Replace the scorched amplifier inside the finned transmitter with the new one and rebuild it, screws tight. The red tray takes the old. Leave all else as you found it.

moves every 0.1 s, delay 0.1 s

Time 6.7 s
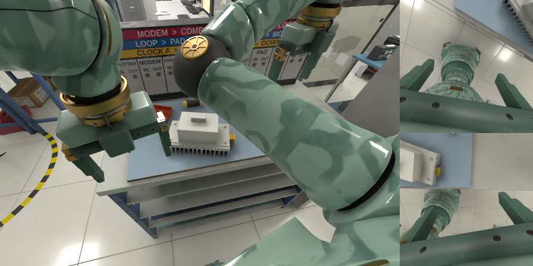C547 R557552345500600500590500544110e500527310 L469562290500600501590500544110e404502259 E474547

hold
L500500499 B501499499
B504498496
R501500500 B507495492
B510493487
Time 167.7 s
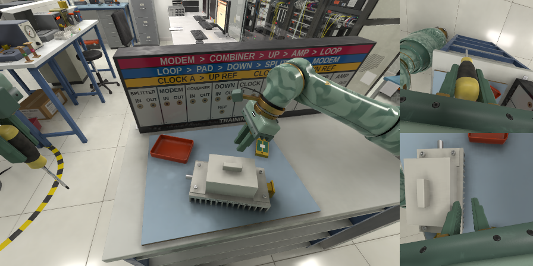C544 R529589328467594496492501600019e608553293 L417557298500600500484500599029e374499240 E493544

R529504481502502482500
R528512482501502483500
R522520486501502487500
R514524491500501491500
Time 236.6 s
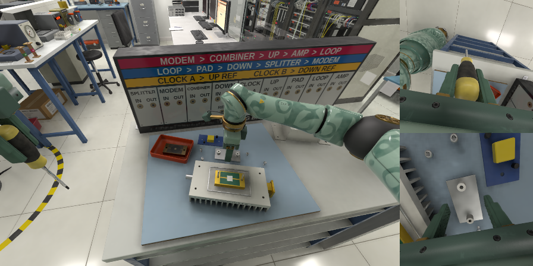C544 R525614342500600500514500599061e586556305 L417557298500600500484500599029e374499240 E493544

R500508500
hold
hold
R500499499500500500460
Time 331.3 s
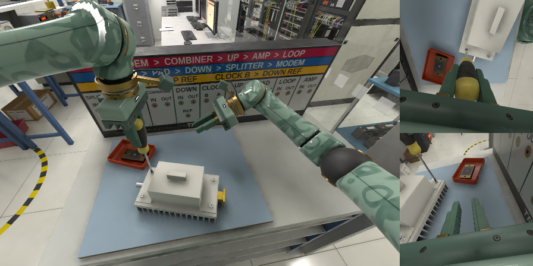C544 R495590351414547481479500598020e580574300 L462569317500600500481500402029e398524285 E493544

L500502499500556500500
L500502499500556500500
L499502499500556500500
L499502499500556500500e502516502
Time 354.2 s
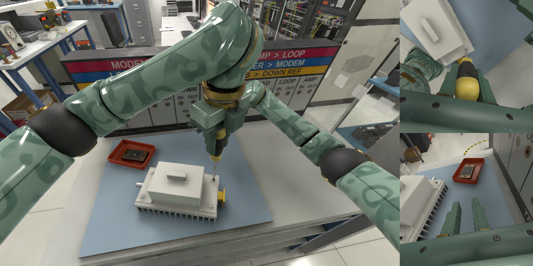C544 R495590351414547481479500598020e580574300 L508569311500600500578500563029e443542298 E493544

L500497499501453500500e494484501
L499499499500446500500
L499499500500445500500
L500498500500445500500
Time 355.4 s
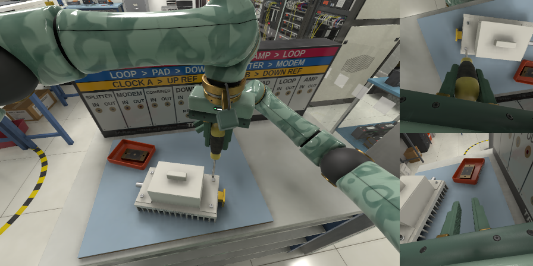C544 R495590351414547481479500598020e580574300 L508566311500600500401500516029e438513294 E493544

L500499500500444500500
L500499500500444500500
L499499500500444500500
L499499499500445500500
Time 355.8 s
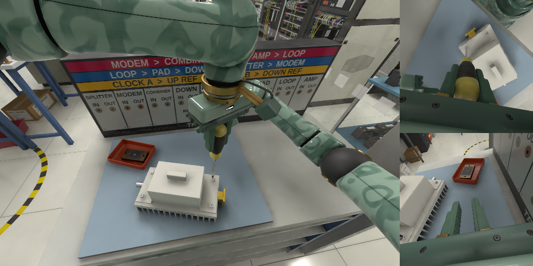C544 R495590351414547481479500598020e580574300 L508566311500600500416500446029e439503290 E493544

L499499499500444501500
L500499500500445501500e508485491
L500498500500445500500e503493496
L499499500500444500500e500497498
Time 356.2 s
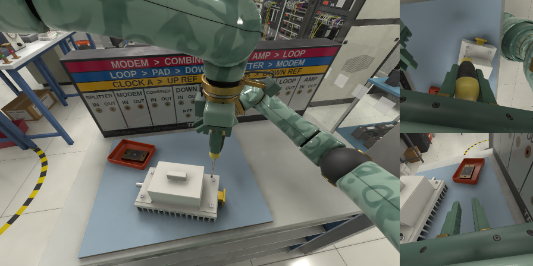C544 R495590351414547481479500598020e580574300 L508567311499600500494500400029e442495286 E493544

L499500500500445500500e500500500
L500499499500445500500e500500500
L500499499500445500500e500500500
L500499500501444500500e500500500
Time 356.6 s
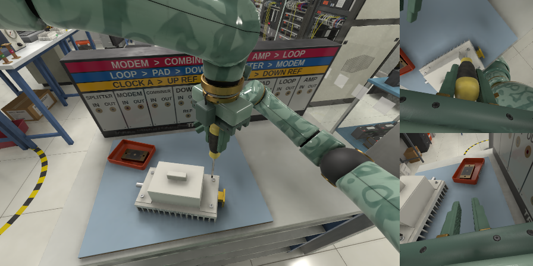C544 R495590351414547481479500598020e580574300 L508566311500600500570500429029e443495285 E493544

L500499500501444500500e500500500
L500499499500445500500e500500500
L499499499500445500500e500501501
L499499500500444500500e500500500
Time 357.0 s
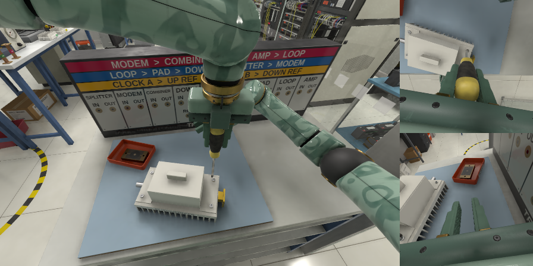C544 R495590351414547481479500598020e580574300 L508566312500600501600500504029e443494285 E493544

L500500500500448500500
L500500500500468500500
L500498499501488500500
hold
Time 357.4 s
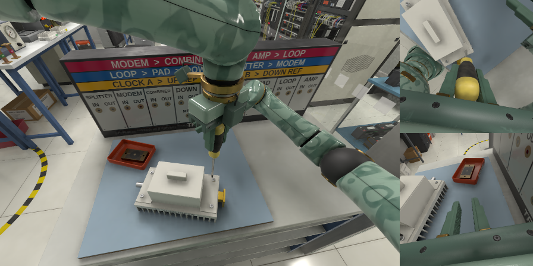C544 R495590351414547481479500598020e580574300 L508566312500600500574500567029e444492283 E493544

L499499500500500500500
L500500500
L502501498
L504502496499500500500
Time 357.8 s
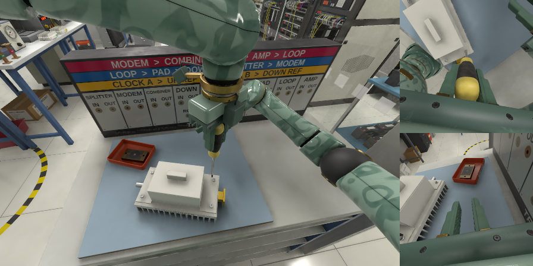C544 R496590351414547481479500598020e580574300 L508566312500600500573500569029e444492283 E493544

L503503496
L501503498
L500504500500502500500
L500504500500505500500
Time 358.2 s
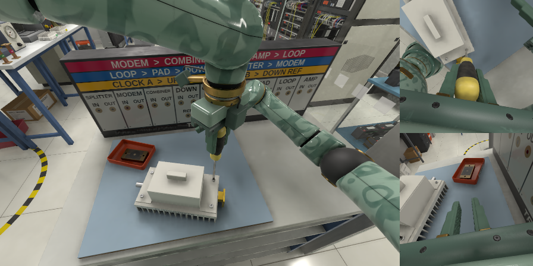C544 R495590351414547481479500598020e580574300 L509568311500600500573500569029e445492283 E493544

L500502499500509500500
L500502499500516500500
L500502499500533500500
L499502499500548500500
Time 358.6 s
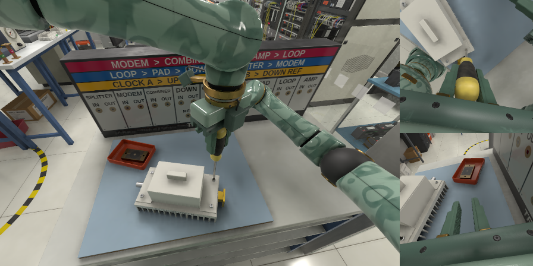C544 R496590351414547481479500598020e580574300 L509568311500600500582500558029e444494285 E493544

L499502500499554499500
L499502500499555499500
L499502499499556500500
L499502499500557500500
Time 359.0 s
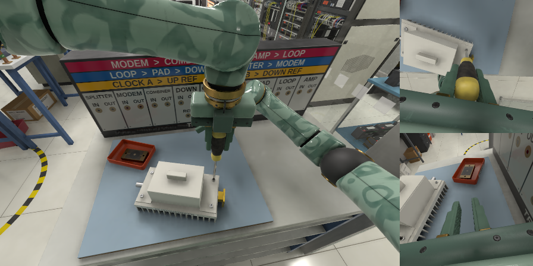C544 R495590351414547481479500598020e580574300 L509568311500600500599500486029e440504290 E493544

L499502499500556500500
L499502500499555500500
L499502500499556500500
L499502500500556500500e501530508
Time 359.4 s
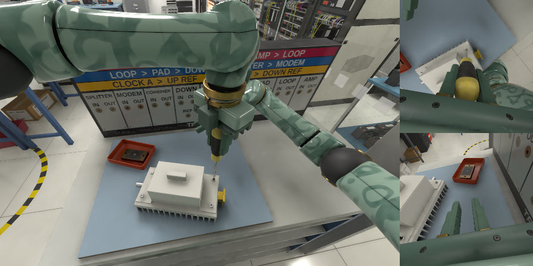C544 R495590351414547481479500598020e580574300 L509568311500600500557500418029e438514294 E493544

L499502499500556500500
L499502500500556500500
L499502500500557500500
L499502500500556500500
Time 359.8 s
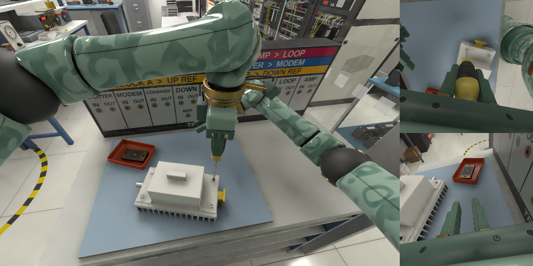C544 R495590351414547481479500598020e580574300 L509568311500600500477500403029e439525297 E493544

L499502499500555500500e505527502
L499502499500556500500
L500502499500556500500e504515500
L500502500499556500500e501506500
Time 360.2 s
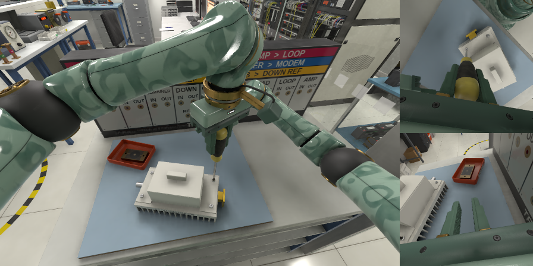C544 R495590351414547481479500598020e580574300 L509569311500600500413500451029e441535298 E493544

L499502500499555500500e500502500
L499502499499555500500e498499500
L499502499500556500500e499498500
L499502499500557500500e500499500
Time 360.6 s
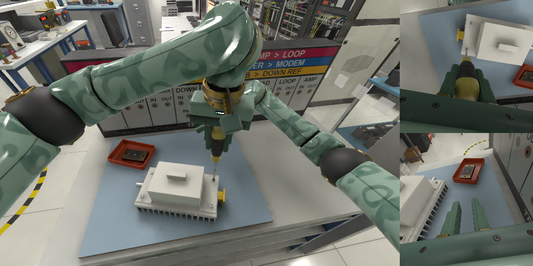C544 R495590351414547481479500598020e580574300 L509569311500600500402500520029e441536298 E493544

L499502500500556501500e501499500
L499502500500555501500e501500500
L499502500500556501500e501500500
L499502500500556501500
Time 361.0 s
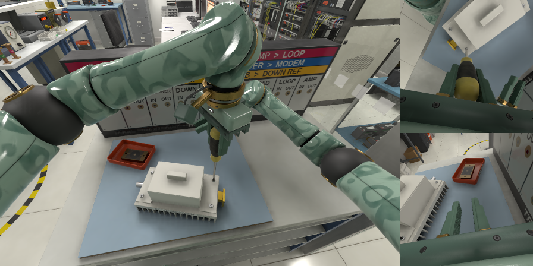C544 R495590351414547481479500598020e580574300 L509569311501600500458501591029e441536298 E493544

L499502500500556501500
L499502500500556500500
L499502500500556500500
L499502499500552500500
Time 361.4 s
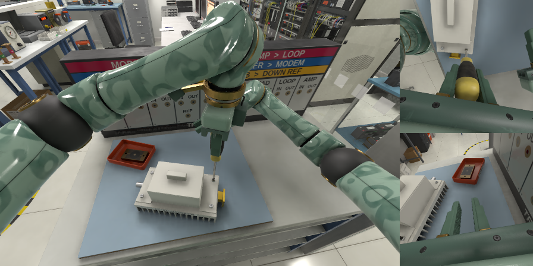C544 R495590351414547481479500598020e580574300 L509569311500600499539501592029e443541298 E493544

L500502499500533500500
L500502500500512500500
hold
hold
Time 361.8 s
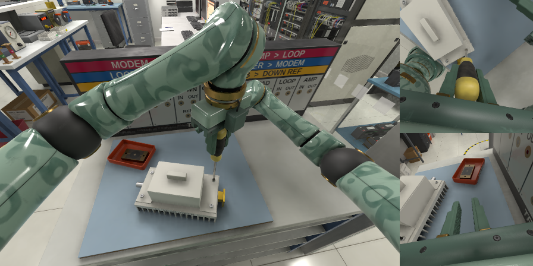C544 R495590351414547481479500598020e580574300 L509569311499600500578501563029e445544297 E493544

L499497500500495500500
L499493499500488500500
L500494499500470500500
L500497499500453500500
